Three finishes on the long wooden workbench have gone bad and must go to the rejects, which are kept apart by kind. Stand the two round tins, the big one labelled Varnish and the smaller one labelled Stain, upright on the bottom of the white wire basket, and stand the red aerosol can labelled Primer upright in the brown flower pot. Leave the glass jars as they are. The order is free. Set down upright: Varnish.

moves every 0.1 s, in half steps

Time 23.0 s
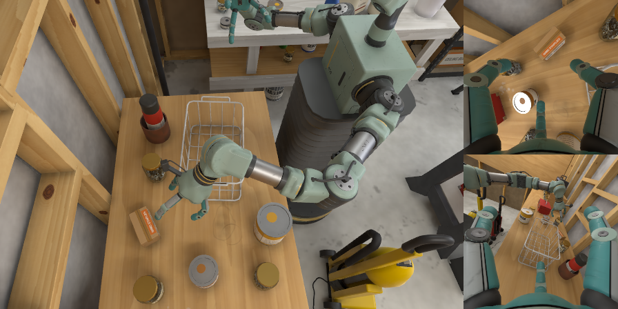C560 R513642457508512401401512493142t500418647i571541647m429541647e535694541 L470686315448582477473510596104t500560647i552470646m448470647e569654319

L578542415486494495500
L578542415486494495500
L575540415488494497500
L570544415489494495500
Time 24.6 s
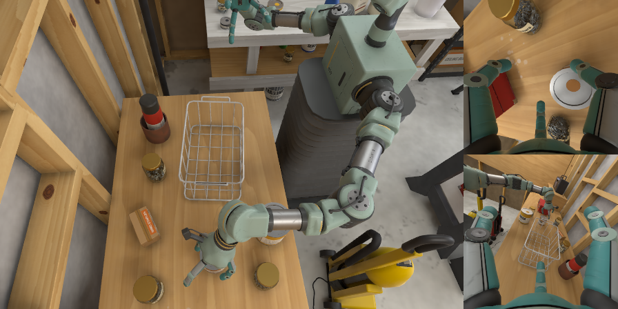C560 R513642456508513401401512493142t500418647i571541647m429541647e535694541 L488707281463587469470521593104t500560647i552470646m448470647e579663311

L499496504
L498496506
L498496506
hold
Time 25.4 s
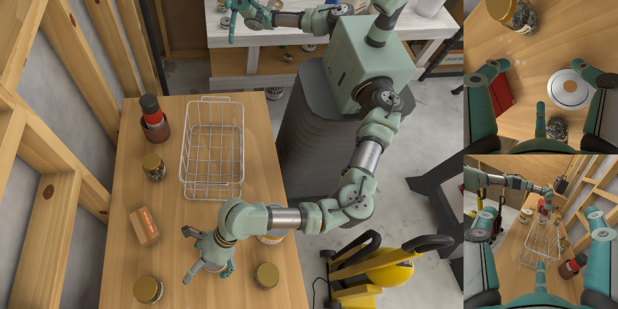C560 R513642456508513401401512493142t500418647i571541647m429541647e535694541 L488707283463587469471521593114t500565647i556468647m444468647e579663311

L536492544500504500500
L538492548500504500500
L532494541500504500500
L525496534
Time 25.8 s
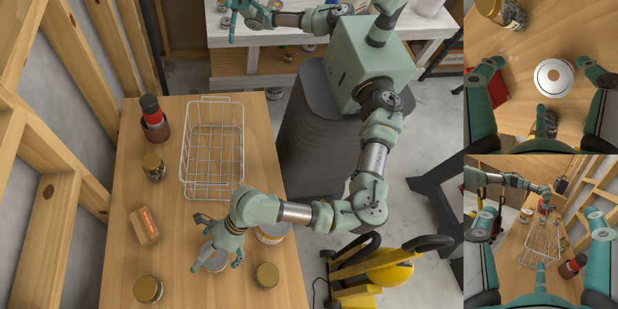C560 R514642457508513401401512493142t500418647i571541647m429541647e535694541 L494707290462587469473521594124t500570647i561465646m439465647e587663308

hold
L508496510
hold
L503496502
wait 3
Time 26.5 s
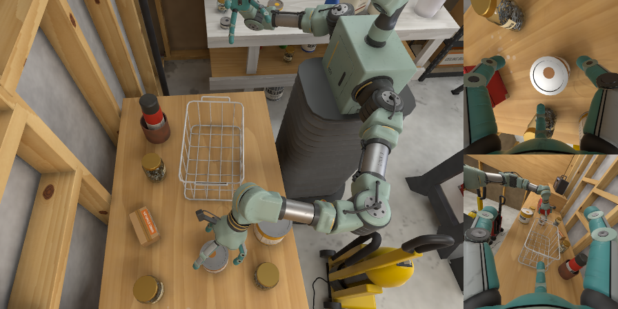C560 R513642456508513401401512493142t500418647i571541647m429541647e535694541 L495707292462587470473521594124t500571647i561465646m439465647e588663307

L502516501t500494500i495503500m504502500
L500536500501500498500
L501554498504500498500m504502500
L498558499t500498500i497502500m504502500
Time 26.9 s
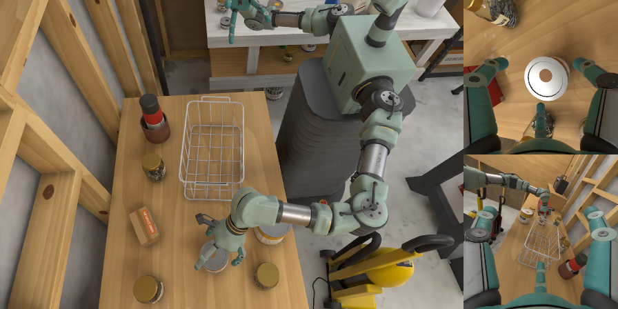C560 R513642457508513401401512493142t500418647i571541647m429541647e535694541 L495712292463588471473520594115t500565647i556468646m443467647e588665307

L498560499501500498500t500499500i498501500
L499558497501500498500t500498500
L501548498t500499500i495502500m504502500
L503536499501500498500t500493501i488507501m511507501
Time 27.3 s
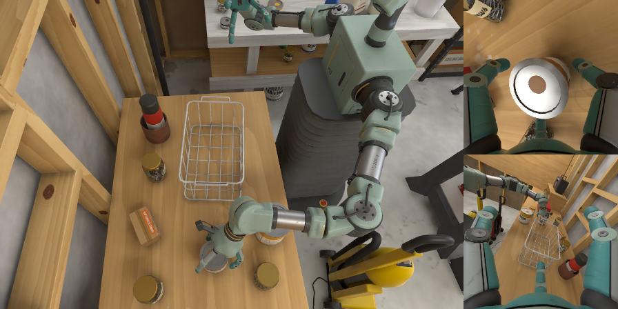C560 R513642456508513401401512493142t500418647i571541647m429541647e535694541 L494725291464589472474519595108t500563647i553469646m447469647e587669308

L501518503t500498500i497502500m503502500
Lt500501500i503498500m497498500
Li507496500
L503496502t500502500
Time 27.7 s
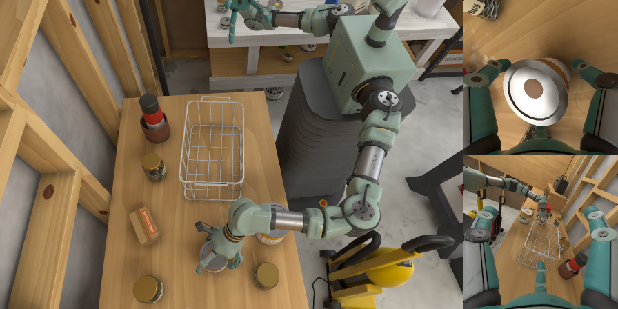C560 R513642457508513401401512493142t500418647i571541647m429541647e535694541 L494727291464589472474519595108t500563647i553469647m447469647e586670308

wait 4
L503496502
hold
hold
Lt500494500i497502500m504502500
hold
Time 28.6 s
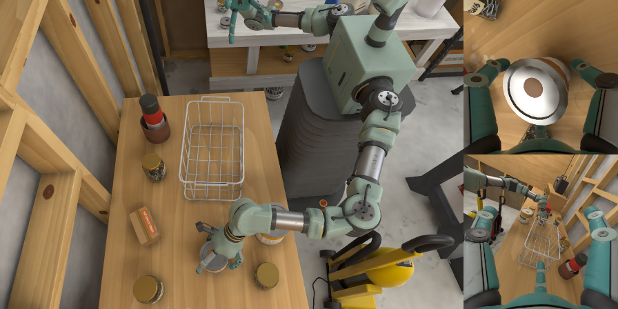C560 R513642457508513401401512493142t500418647i571541647m429541647e535694541 L495727291464589472474519595106t500560647i553469647m447469647e587670308

Li497502500m504502500
Li496502500m504503500
Lm504503500
Lt500499500i496502500
Lt500498500i496502500m504502500
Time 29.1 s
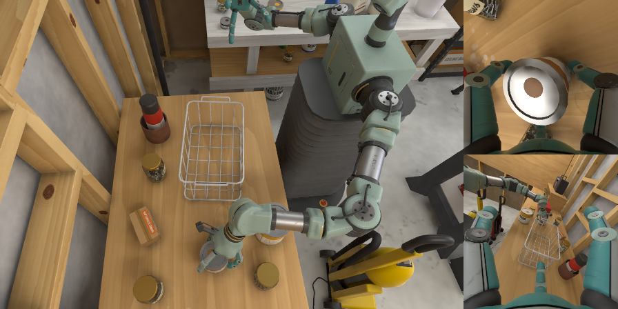C560 R513642457508513401401512493142t500418647i571541647m429541647e535694541 L495727291464589472474519595095t500557647i548472647m453473647e587670308

Lt500497500i496502500m504502500
Lt500497500i496502500m504502500
Lt500497500i496502500m504502500
Lt500497500i496502500m499500500
Lt500497500i496503500m499500500
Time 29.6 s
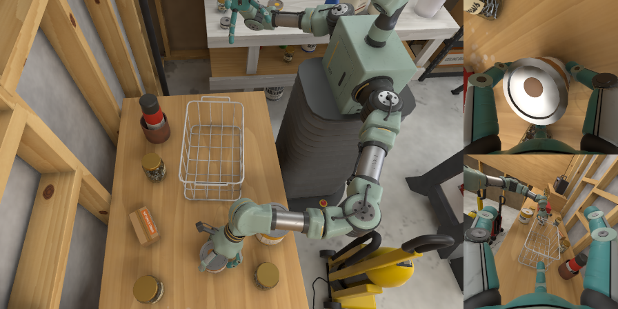C560 R513642456508513401401512493142t500418647i571541647m429541647e535694541 L495727291464589472474519595087t500552647i543475647m454474647e587670308

Lt500501500i496503500
Lt500494499i492505499m510505499
Lt500479496i475515493m527515494
Lt500466492i461523484m541524485
Lt500464490i458524481m543525482
hold
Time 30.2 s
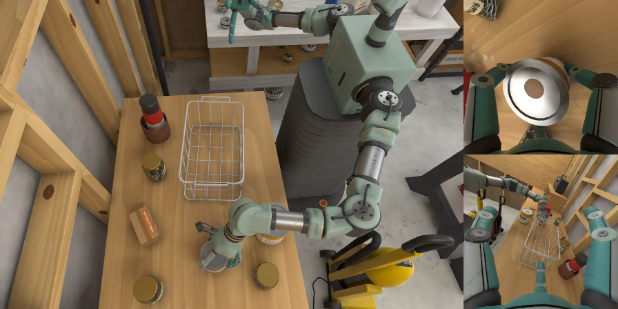C560 R513642456508513401401512493142t500418647i571541647m429541647e535694541 L495727291465589472474519595081t500550646i540477646m457475646e587670308

hold
Lt500466491
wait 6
L503484502
L503466502
L501438506499502502500
